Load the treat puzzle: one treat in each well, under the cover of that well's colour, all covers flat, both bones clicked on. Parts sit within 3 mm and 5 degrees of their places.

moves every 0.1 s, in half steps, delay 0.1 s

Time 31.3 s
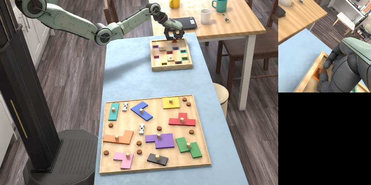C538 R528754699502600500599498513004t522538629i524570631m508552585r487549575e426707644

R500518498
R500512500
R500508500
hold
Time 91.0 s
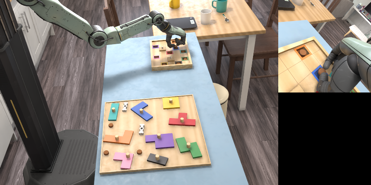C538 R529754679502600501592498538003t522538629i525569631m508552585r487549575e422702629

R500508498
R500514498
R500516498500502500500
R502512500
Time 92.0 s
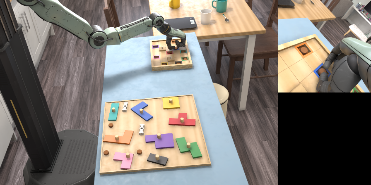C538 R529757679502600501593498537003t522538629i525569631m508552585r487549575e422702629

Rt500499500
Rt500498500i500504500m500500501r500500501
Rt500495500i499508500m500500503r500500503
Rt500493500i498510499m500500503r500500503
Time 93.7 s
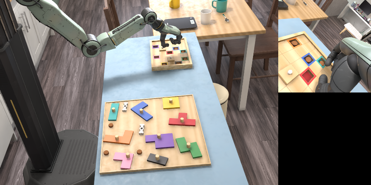C538 R518743660503600501594497533014t522533629i523580630m508552589r487549579e411712619

R448500406500508502500
R446502406500508502500
R446504406498508502500
R447502404498508502500
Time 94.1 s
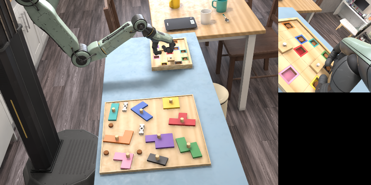C538 R506743639503600501596497527014t522533629i523580630m508552589r487549579e398719610

R448502406498506502500
R446502406498506502500
R448502406500508502500
R448502406500508502500
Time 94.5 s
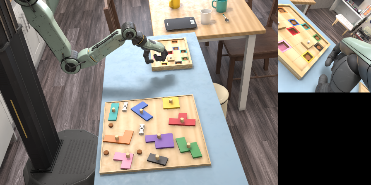C538 R495743618503600501598497521014t522533629i523580630m508552589r487549579e387723604

R448502406498508502500
R446502406498508502500
R446502406498508502500
R447502404498508502500
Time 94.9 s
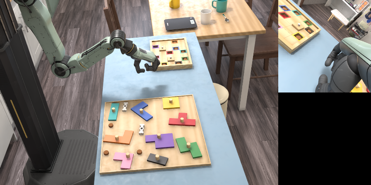C538 R482743594503600501599497515014t522533629i523580630m508552589r487549579e376725600

R447502404498506502500
R448502406500506502500
R446502406500508502500
R448500406498508502500
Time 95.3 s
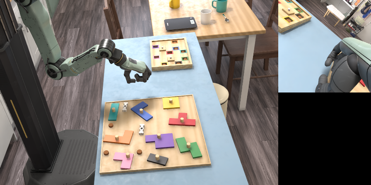C538 R471743576503600501599497510014t522533629i523580630m508552589r487549579e370726599

R448502406498508502500
R448502406498508502500
R445502404498508502500
R445502404498508502500
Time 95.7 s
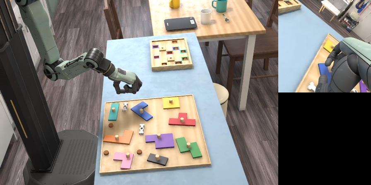C538 R460743555503600501600497504014t522533629i523580630m508552589r487549579e369726597

R448502406498508502500
R450504408498508502500
R452512412500506502500
R455522420500506502500
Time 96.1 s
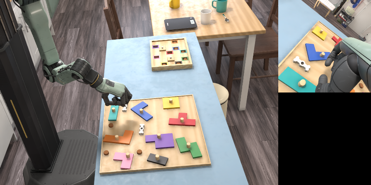C538 R449744535502600501600498499014t522533629i523580630m508552589r487549579e370725591

R462534431498506500500
R469546448498506500500
R481546470
R493538487
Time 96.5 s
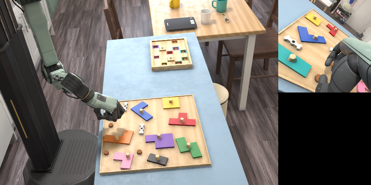C538 R442753523503600501600497495014t522533629i523580630m508552589r487549579e369725589

R498522496
hold
hold
hold
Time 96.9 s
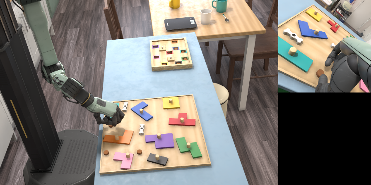C538 R442756522502600500600498495014t522533629i523580630m508552589r487549579e369725590

R502510500
R504518500498500502500
R502520500
R500516500
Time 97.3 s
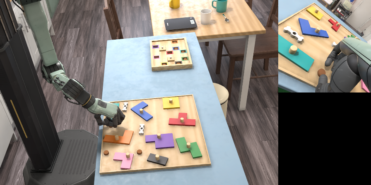C538 R442759522501600499600499495014t522533629i523580630m508552589r487549579e369725590

R500510500
hold
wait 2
Rt500503500i500497500
Rt500504500i501495500
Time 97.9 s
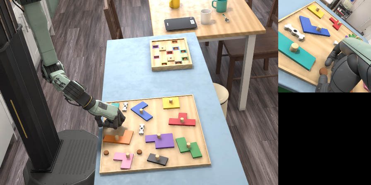C538 R442761522501600499600499495014t522533629i523580630m508552589r487549579e369725591

Rt500504500
Ri501495500
Rt500502500i500495500
Ri500495500
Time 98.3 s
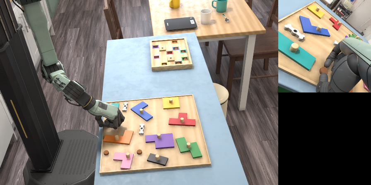C538 R442761522501600499600499495007t522537629i524574630m508552589r487549579e369725591

Rt500498500i500500499
Rt500499499i500500499m500500498r500500499
Rt500501499i500499500m500500497r500500497
Ri500498500
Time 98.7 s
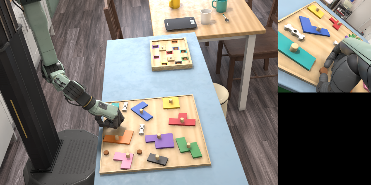C538 R442760522501600499600499495007t522536629i524573630m508552588r487549579e369725591

Rm500500498
Rr500500499
hold
Rm500500499
R500490500
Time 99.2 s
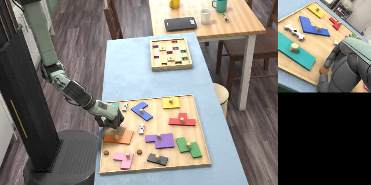C538 R442761522501600499600499495006t522537628i524572630m508552585r487549576e369725591

R500472500t500501500i500498500
R505452508500498500500
R510436523502492500500
R518436543502484500500t500502499i500498499r500501499
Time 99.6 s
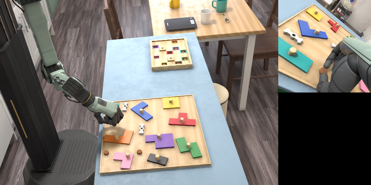C538 R443751524502600499600498498004t522538629i524570631m508552585r487549576e370725589

R528450566500478500500
R526470564500478500500t500503500i500497500m500501505r500500504
R513488533t500505501i500496501
Ri500496501
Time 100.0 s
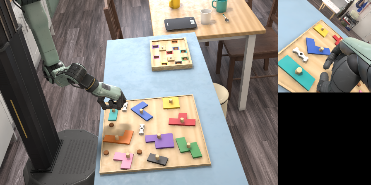C538 R448743536502600499599498511001t522540628i524568630m508552587r487549578e371725589

Rt500504500i501495500m500500501
R498502496500502500500t500498500i499505500
R495506488500504500500t500494500i499510500
R490514477500508500500t500490501i498513500
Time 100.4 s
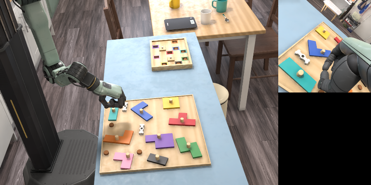C538 R447743535502600499599498510000t522543629i525568631m508553590r487549580e371725589

R485524461500514500500t500491501i499510499
R482534453502516500500t500495500
R484540457500516500500i500502500
R487540467500512500500
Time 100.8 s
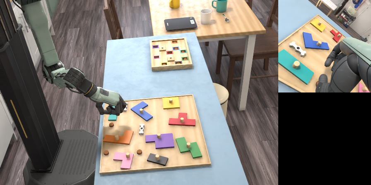C538 R444750526502600500600498500014t522533629i523580630m508553590r487549580e370725589

R490534483500506500500
R495524494498504500500
R500512498
hold
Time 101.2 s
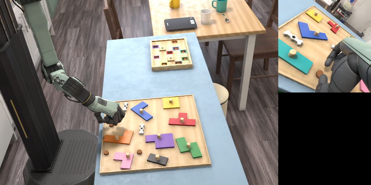C538 R443756523502600500600498495014t522533629i523580631m508553590r487549580e369725590

hold
R500508500
R500518502500498500500
R500518502
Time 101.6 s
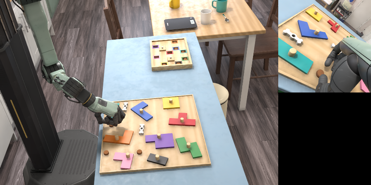C538 R443758523502600500600498495014t522533629i523580631m508553590r487549580e369725590

R500514500
R500510500
hold
hold
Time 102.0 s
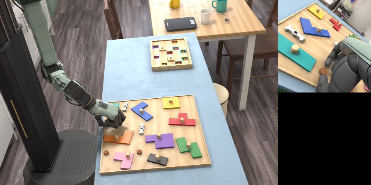C538 R443761523502600500600498496014t522533629i523580631m508553590r487549580e369725591

hold
Rt500504500i500496500
Rt500505500i500495500
Ri501495500
Ri501495500
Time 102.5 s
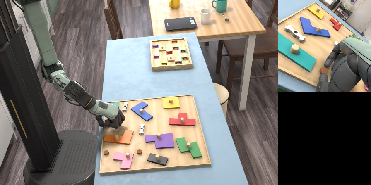C538 R443760523502600500600498496007t522537629i524575631m508553589r487549580e369725591

Ri501495500
Rt500497499i500499499
Rt500498499m500500498r500500498
Rt500501499i500499499m500500497r500500497
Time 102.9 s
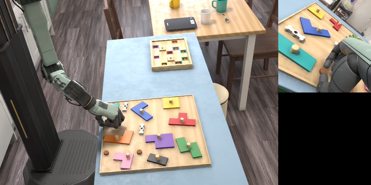C538 R443760523502600500600498496008t522536628i524573630m508553589r487549579e369725591

Ri500498500m500500497
Rm500500498r500500498
Rm500500498
hold
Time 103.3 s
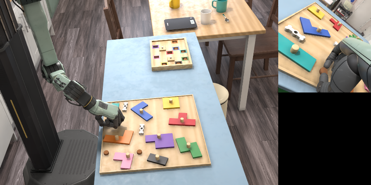C538 R443760523502600500600498496006t522537628i524572630m508553585r487549576e369725591

Rr500500499
Rt500501500i500498500
R500490500
R500472500i500498499
R503452508500498500500t500502499
R508436521500492500500t500502500
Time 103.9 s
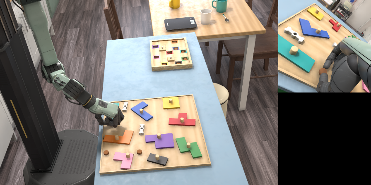C538 R443756523502600500600498496005t522537629i524570630m508553585r487549575e369725590

R518436543500486500500
R528450566500478500500
R535468581502472500500i500498500
R538484589502468500500
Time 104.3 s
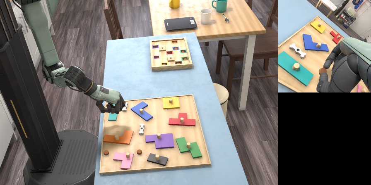C538 R447744534502600499600498509005t522538629i524571630m508553585r487549575e371725590

R540494595502466500500
R541498597502466500500t500502499
R541500597502466500500
R541502599502466500500
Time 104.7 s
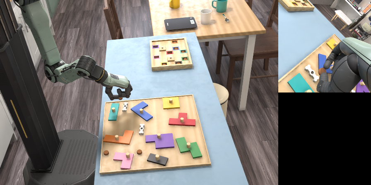C538 R456742555502600499594498534004t522538629i524570631m508553585r487549575e373725593

R541502599502466500500
R541500597502466500500
R543500597504464498500
R543502599504464498500
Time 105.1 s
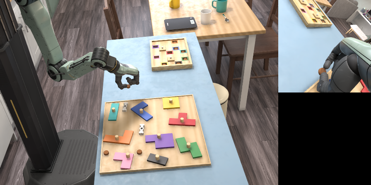C538 R465742577501600500582499557004t522539629i524570631m508553585r487549575e377724594

R541500599502466500500
R541500597502466500500
R543500597502466498500
R541502597502466500500
